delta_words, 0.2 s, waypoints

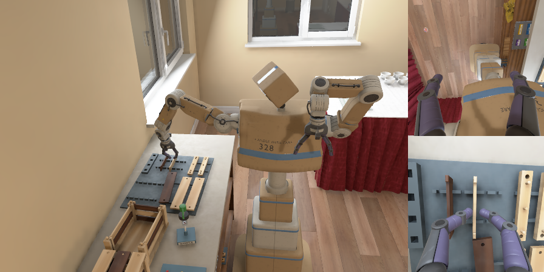R -275 1195 1803, 12 96 24, 97 -7 -23, 12, tips 0 -15 146, 0 14 147. L 422 832 1238, 0 100 0, -99 0 16, 126, tips 0 75 146, 0 -74 147. Base. Camera 1271, -3 50 86, 100 6 0

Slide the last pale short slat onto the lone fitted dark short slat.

R down 20 away 1 open 1t500500500i500500500 L near 1 tipaway 0 B499500500
